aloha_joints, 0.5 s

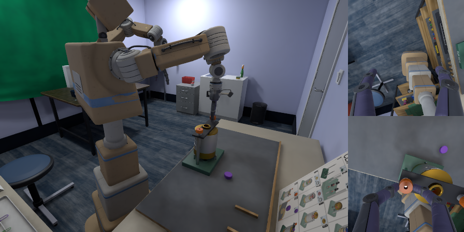R joints 110 33 -119 89 -72 16 -72, 438 -304 236, 0 0 -100, -81 -59 0, 26, tips 0 -22 146, 0 21 146. L joints 129 10 -119 90 -68 38 -102, 411 149 353, 0 0 -100, 0 -100 0, 126, tips 0 75 146, 0 -74 147. Torso joints 603. Base. Camera -230 -866 590, 55 74 -38, 81 -59 0
[2.247, 0.171, -2.085, 1.574, -1.189, 0.656, -1.784, 1.00, 0.000, 0.075, 0.146, 0.000, -0.074, 0.147, 1.916, 0.575, -2.073, 1.546, -1.263, 0.287, -1.254, 0.20, 0.000, -0.022, 0.146, 0.000, 0.021, 0.146, 0.603, 0.000, 0.000, 0.000]

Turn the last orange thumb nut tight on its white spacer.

[2.248, 0.171, -2.084, 1.575, -1.189, 0.656, -1.783, 1.00, 0.000, 0.075, 0.146, 0.000, -0.074, 0.147, 1.924, 0.570, -2.084, 1.544, -1.261, 0.298, -0.166, 0.09, 0.000, -0.011, 0.142, 0.000, 0.004, 0.140, 0.603, 0.000, 0.000, 0.000]
